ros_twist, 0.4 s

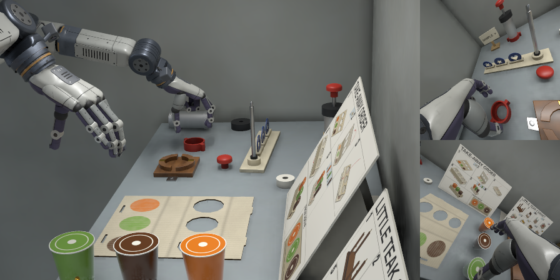R 447 59 251, 0 0 -100, 100 0 0, 96, tips 15 -12 123, 21 106 124, 4 106 125, -13 107 122, -28 104 102. L 420 682 66, 1 0 -100, -79 -61 -1, 69, tips 15 -5 125, 24 -89 125, 6 -90 125, -10 -40 66, -21 -39 60. Base. Camera 942 -838 614, -28 89 -35, 96 28 -7

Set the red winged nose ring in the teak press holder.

right_twist: {linear: {x: 0.000, y: 0.000, z: 0.000}, angular: {x: 0.00, y: 0.00, z: 0.00}}
right_gripper: {position: 0.096}
right_thumb: {thumb_x: 0.000, thumb_y: 0.000, thumb_z: 0.000}
right_index: {index_x: 0.000, index_y: 0.000, index_z: 0.000}
right_middle: {middle_x: 0.000, middle_y: 0.000, middle_z: 0.000}
right_ring: {ring_x: 0.000, ring_y: 0.000, ring_z: 0.000}
right_little: {little_x: 0.000, little_y: 0.000, little_z: 0.000}
left_twist: {linear: {x: -0.002, y: 0.007, z: -0.004}, angular: {x: -0.01, y: 0.02, z: 0.02}}
left_gripper: {position: 0.072}
left_thumb: {thumb_x: 0.000, thumb_y: 0.000, thumb_z: 0.000}
left_index: {index_x: 0.000, index_y: 0.000, index_z: 0.000}
left_middle: {middle_x: 0.000, middle_y: 0.000, middle_z: 0.000}
left_ring: {ring_x: 0.000, ring_y: 0.000, ring_z: 0.000}
left_little: {little_x: 0.000, little_y: 0.000, little_z: 0.000}
cmd_vel: {linear: {x: 0.000, y: 0.000}, angular: {z: 0.000}}
